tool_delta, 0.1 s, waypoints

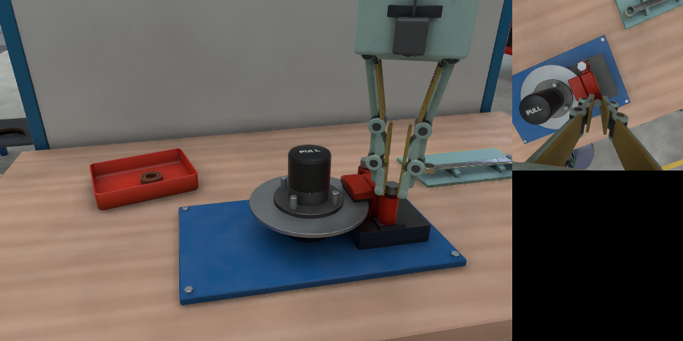R 175 260 500, 0 100 0, 93 0 -36, 15. Camera 372, -1 44 90, 100 3 0

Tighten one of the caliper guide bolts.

R500500499500500499485
